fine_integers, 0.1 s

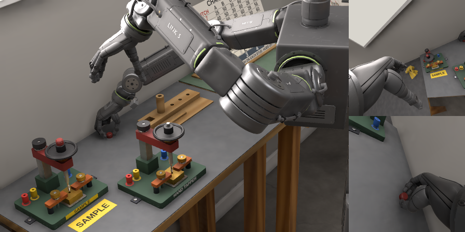R 701 -157 15, 0 0 -100, 91 42 0, 19, tips 13 25 103, 20 57 104, 5 57 104, -8 34 54, -18 33 49. L 441 311 472, 0 0 -100, -100 0 0, 81, tips 13 10 103, 18 -89 104, 3 -90 105, -11 -90 102, -24 -88 86. Base. Camera 3 1350 1010, 26 -83 -50, -96 -26 -7
70105,-15654,1464,-16968,-26420,58,1932,1322,2466,10312,1959,5657,10429,523,5658,10393,-838,3385,5439,-1803,3286,4875,44103,31098,47158,22218,-22183,32,8060,1264,1035,10330,1773,-8905,10425,333,-8954,10525,-1054,-9011,10210,-2366,-8788,8574,0,0,0

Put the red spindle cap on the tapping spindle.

70078,-15672,1261,-16987,-26432,50,1666,1319,2568,10272,1958,5636,10408,523,5626,10474,-842,3330,5428,-1781,3294,4848,44061,31083,47173,22217,-22185,36,8060,1264,1035,10330,1773,-8905,10425,333,-8954,10525,-1054,-9011,10210,-2366,-8788,8574,-7,-11,-1
